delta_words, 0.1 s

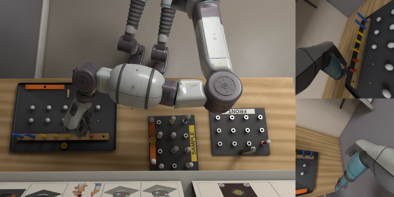R -645 837 317, 0 100 0, -47 0 -88, 119, tips 21 -14 152, 30 130 154, 6 130 155. L -235 1055 163, 25 90 -35, 67 10 74, 2, tips 21 -41 153, 24 -74 155, 9 -54 80. Camera 1154, 0 96 27, 100 0 0

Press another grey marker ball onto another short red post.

R left 1 down 1 away 1 L right 7 down 11 near 9 tipaway 0 close 2t502491497i501509497m500499498
